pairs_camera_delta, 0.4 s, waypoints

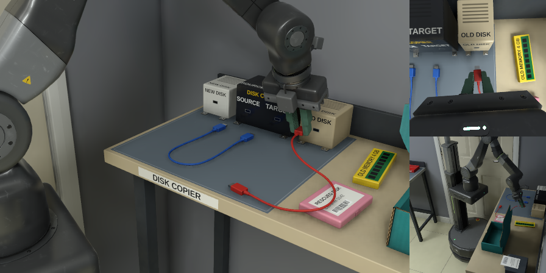R 191 -19 962, 24 71 66, 82 22 -54, 17. Camera 454, 0 -91 -42

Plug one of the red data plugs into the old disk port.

position x=+12 y=+13 z=+28 rotation rx=+1.4 ry=+2.5 rz=+2.6 grip=-17
